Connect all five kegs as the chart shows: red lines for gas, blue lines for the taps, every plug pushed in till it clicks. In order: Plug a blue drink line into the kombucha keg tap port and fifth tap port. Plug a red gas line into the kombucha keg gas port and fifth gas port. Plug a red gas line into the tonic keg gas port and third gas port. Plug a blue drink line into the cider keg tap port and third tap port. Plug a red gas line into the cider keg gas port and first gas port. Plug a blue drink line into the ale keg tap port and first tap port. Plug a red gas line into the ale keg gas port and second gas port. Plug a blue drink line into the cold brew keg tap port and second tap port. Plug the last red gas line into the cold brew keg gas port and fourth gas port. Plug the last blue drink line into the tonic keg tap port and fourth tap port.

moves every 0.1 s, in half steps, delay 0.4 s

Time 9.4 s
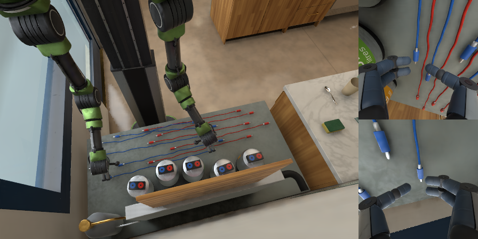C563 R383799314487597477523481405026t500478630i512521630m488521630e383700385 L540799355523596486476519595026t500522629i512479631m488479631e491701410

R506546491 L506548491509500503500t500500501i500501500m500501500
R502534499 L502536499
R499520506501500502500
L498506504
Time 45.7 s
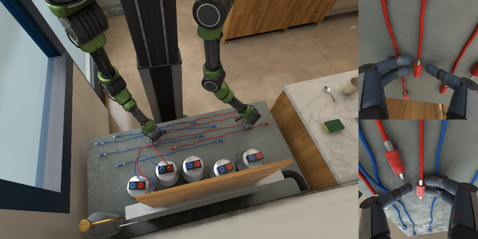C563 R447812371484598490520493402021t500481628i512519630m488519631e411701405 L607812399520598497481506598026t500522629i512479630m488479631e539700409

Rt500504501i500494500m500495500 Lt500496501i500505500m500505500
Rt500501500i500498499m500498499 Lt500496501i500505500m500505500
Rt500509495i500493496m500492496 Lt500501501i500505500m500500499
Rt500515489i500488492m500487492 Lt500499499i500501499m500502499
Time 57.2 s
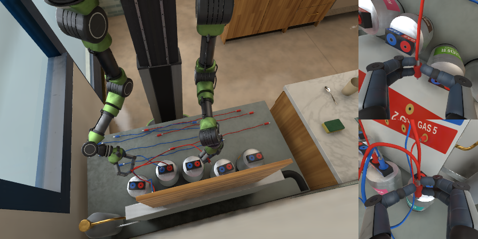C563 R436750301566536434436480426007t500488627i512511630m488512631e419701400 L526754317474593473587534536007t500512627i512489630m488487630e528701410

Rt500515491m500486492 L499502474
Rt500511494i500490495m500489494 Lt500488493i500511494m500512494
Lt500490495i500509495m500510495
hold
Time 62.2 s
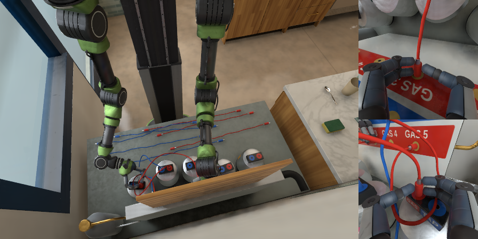C563 R443761291566516426427488432021t500480629i512518630m488518631e415701388 L520750286466591477591538514021t500519628i512482630m488481630e526696383

R457460550 L505488504
R459464544
R466468539
R479480526
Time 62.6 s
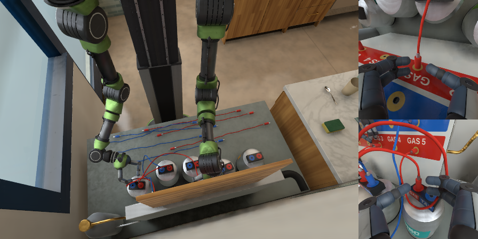C563 R435754301566516426427488432027t500477630i512522631m488522631e418701397 L522743288466591477591538514027t500523630i512478630m488479630e527696384

hold
R499496506
hold
hold
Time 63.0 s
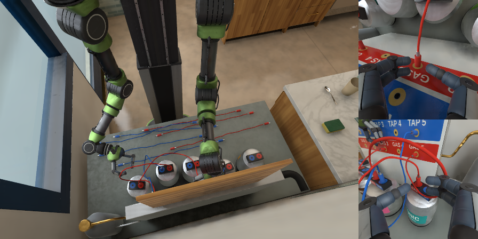C563 R429749307566516426427488432027t500477630i512521630m488521631e421701402 L522743288466591477591538514027t500523630i512479630m488479630e527696384

hold
R482504519502500513500 L501486545498488504500
R465508538504502528500 L502472590496476505500
R447514557507502543500 L501464631494466506500
R441518566509502549500 L500464651494460506500
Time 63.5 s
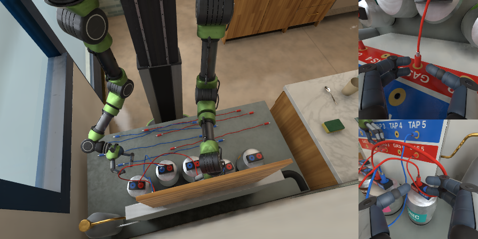C563 R429749307566516426427488432027t500477630i512521630m488521631e421701403 L522743288466591477591538514027t500523629i512479630m488479630e527696384

R436526569511500553500 L497472661494458506500
R433534566511498553500 L495480662496456505500
R431542563514496553500 L494492660498456504500
R428550562514494553500 L493504659498454504500
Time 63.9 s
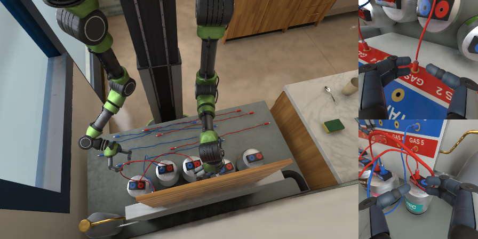C563 R423751314561529427430477432027t500477630i512521630m488521631e426700408 L522739303467590470587541526027t500523629i512479630m488479630e527700404

R425556564518490553500 L492520657499452503500
R422560567520488552500 L491538655501450502500
R422562567522486550500 L489560646504450499500
R421564565523484549500 L490578636508450497500
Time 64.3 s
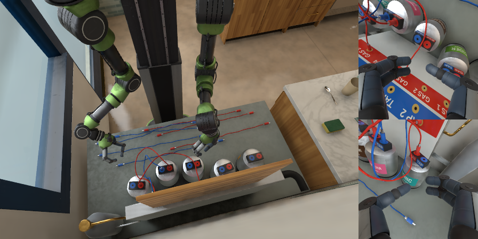C563 R410758326549552430441461429027t500477630i512521630m488521631e432699411 L521735331475588459576544547027t500523629i512479630m488479630e530699433

R420566563525484548500 L490596622512452497500
R418568562527484547500 L491610609513452498500
R418570562527484547500 L493620601516452499500
R418568562527482547500 L491624595518452498500
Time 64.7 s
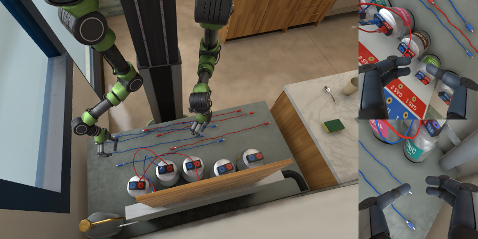C563 R396769338535572440459454421027t500477630i512521630m488521631e433699411 L520743358488588454558544569027t500523629i512479630m488479630e541690456

R418568562528482549500 L492626592518452498500
R420568560528482546500 L489628589518454498500
R423566558527484544500 L490628586521454498500
R427562553525484541500 L490622579521456498500
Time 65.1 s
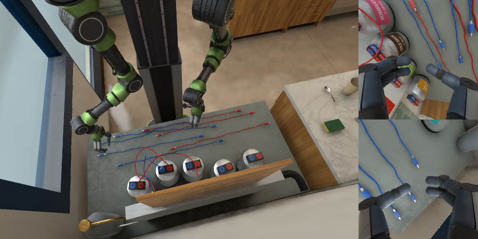C563 R382781349518587455480458411027t500477630i512521630m488521631e433699409 L518763378503591460536537586027t500523629i512479630m488479630e555686456

R441550544521486534500 L493604565517462501500
R455538533516490528500 L493580550513472501500
R474522519511494517500 L496546529508484502500
L496520512
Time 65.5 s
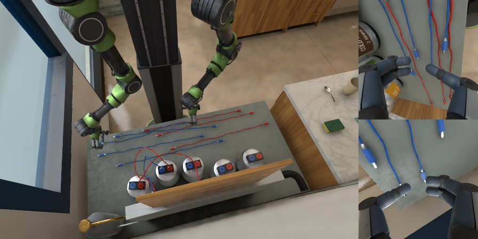C563 R367793360497596471500471404027t500477630i512521630m488521631e431700408 L517786394515595472510526596027t500523629i512479630m488479630e560689446

hold
hold
hold
hold
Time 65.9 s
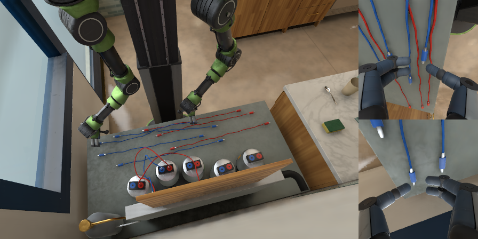C563 R360800366485597479509480402027t500477630i512521630m488521631e429700406 L516799402519596482495520598027t500523629i512479630m488479630e559691441

hold
R497502499 L499500498
hold
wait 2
R500514500507500503500 L519510504504500499500t500496500i500504500m500504500
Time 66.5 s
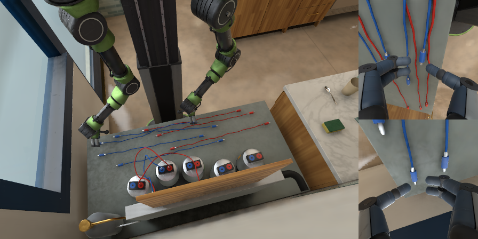C563 R359800366484597479509481402027t500477630i512521630m488521631e429700406 L516799402519597482494519598027t500523629i512479630m488479630e559691441

R501528502514498503500 L540522507509500499500t500495500i500505500m500505500
R501538502518498502500 L555530511514500500500t500495500i500505500
R502542503517498501500 L559534513514500500500t500495500i500504500m500505500
R501540502513500501500 L552538513513500498500t500496498i500502499m500502499
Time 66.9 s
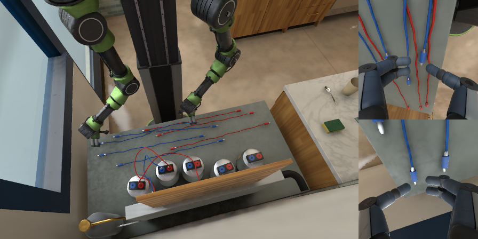C563 R359801366484597480509482402027t500477630i512521630m488521631e428700406 L517800402519597483494518598025t500522629i512480630m488479630e558691442

R501536502 L544540512511500498500t500498500i500502500m500502500
R500528500 L529538507t500497498i500502499m500502499
R500520500 L517534503t500500501i500501501m500501501
R500512500 L507522500
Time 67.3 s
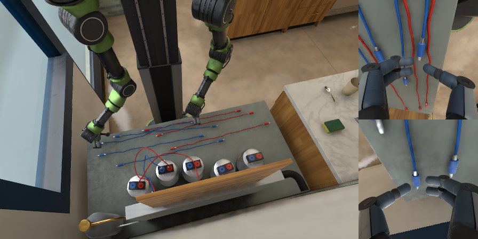C563 R359807366483598489511491401027t500477630i512521630m488521631e422701402 L526805404518598490494511599015t500516629i512485630m488484630e545692450

L503510501500500500500
hold
hold
Rt500500501 Lt500501501
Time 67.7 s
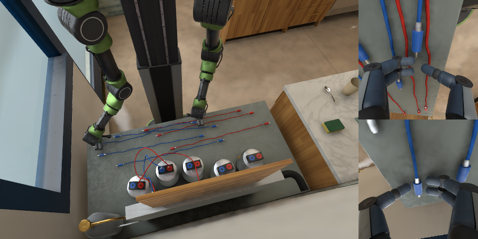C563 R359812366482598491510493401027t500478629i512521630m488521631e420701399 L530812405519598494494507600011t500514629i512486630m488486630e538694448

Lt500506501i500496500m500496500
L501502497t500509501i500493500m500494500
L501502494501502502500t500510501i500492500
L501502490t500508501i500494500
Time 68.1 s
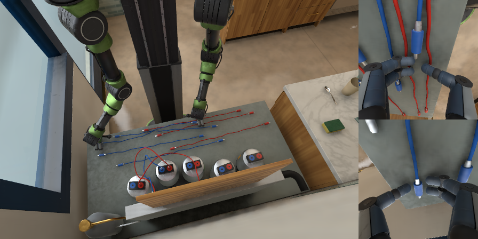C563 R359812367482598491510493401026t500478629i512521630m488521631e419701399 L531812405519598494494507600011t500514629i512486631m488486631e538694448

L499502491t500507501i500497500
L496502493i500501500
L489502495t500504502
L479502494t500502502i500502500
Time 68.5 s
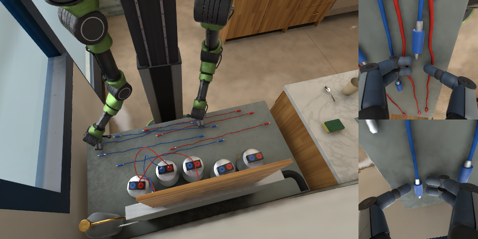C563 R359812367482598491510493401026t500478629i512521630m488521631e419701399 L531812405518598494495507600023t500520629i512479631m488481631e537694448

L471502496
Rt500499502 L463502496t500500502
L458502499
L458502499t500500502
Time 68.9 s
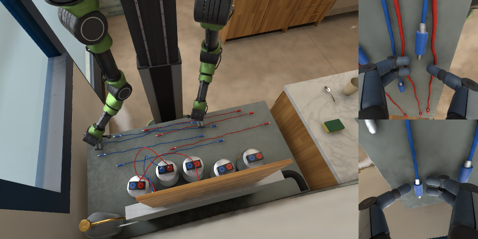C563 R359812367482598491510493401026t500478629i512521630m488521631e419701399 L530812404518598495495506600028t500524629i512479631m488480631e538695446

L458502499
L463502498t500501502
Rt500499501 L470502498t500501502
L480504499t500501502
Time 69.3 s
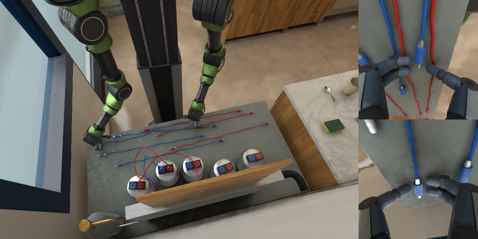C563 R359812367482598491510493401026t500478630i512521630m488521631e419701399 L524812403518598495495506600026t500523629i512480630m488480631e544695442

L486504497
hold
hold
L496504498
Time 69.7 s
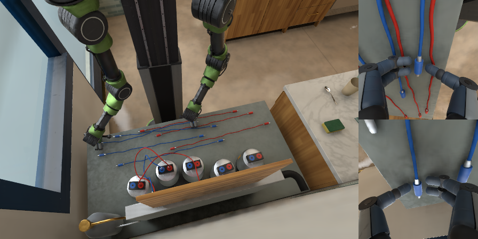C563 R359812367482598492510493401026t500478630i512521630m488521631e419701399 L518812403518598495496506600024t500521630i512480631m488480631e546696437

hold
hold
Rt500505500i500495500m500495500 Lt500495500i500505500m500505500
hold
Rt500505500i500495500m500495500 Lt500495500i500505500m500505500
